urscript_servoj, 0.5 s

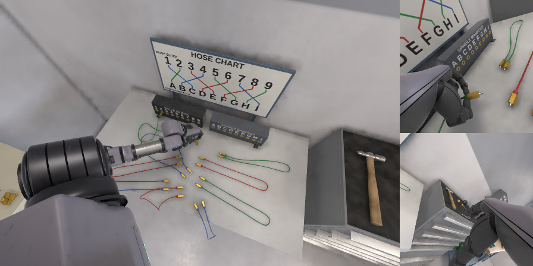R joints -25 15 140 0 -50 0, 406 -311 295, 48 -16 -86, 87 20 44, 96, tips 15 -12 123, 26 105 124, 5 106 125, -16 106 122, -40 102 103. L joints -24 30 103 19 -40 25, 358 420 59, 3 -12 -99, -98 -21 0, 1, tips 15 -34 108, 22 -55 110, 5 -45 63, -12 -43 57, -28 -40 51. Torso joints 601. Base. Head 62 62. Camera 190 57 896, 22 41 -88, 88 -47 0
servoj([-0.4341, 0.2581, 2.4423, -0.0047, -0.8747, -0.0016]) # right
rq_move(0) # right
set_thumb([0.015, -0.012, 0.123]) # right
set_index([0.026, 0.105, 0.124]) # right
set_middle([0.005, 0.106, 0.125]) # right
set_ring([-0.016, 0.106, 0.122]) # right
set_little([-0.040, 0.102, 0.103]) # right
servoj([-0.4244, 0.5177, 1.7891, 0.3295, -0.6937, 0.4421]) # left
rq_move(253) # left
set_thumb([0.015, -0.034, 0.108]) # left
set_index([0.022, -0.055, 0.110]) # left
set_middle([0.005, -0.045, 0.063]) # left
set_ring([-0.012, -0.043, 0.057]) # left
set_little([-0.028, -0.040, 0.051]) # left
set_torso([0.601])
set_base([0.000, 0.000, 0.0000])
set_head([1.0781, 1.0833])

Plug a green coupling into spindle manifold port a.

servoj([-0.4344, 0.2609, 2.4420, -0.0044, -0.8741, 0.0012]) # right
servoj([-0.4172, 0.5034, 1.7933, 0.3008, -0.7136, 0.4842]) # left
rq_move(255) # left
set_thumb([0.016, -0.040, 0.105]) # left
set_index([0.021, -0.049, 0.107]) # left
set_ring([-0.012, -0.043, 0.056]) # left
set_little([-0.027, -0.039, 0.052]) # left
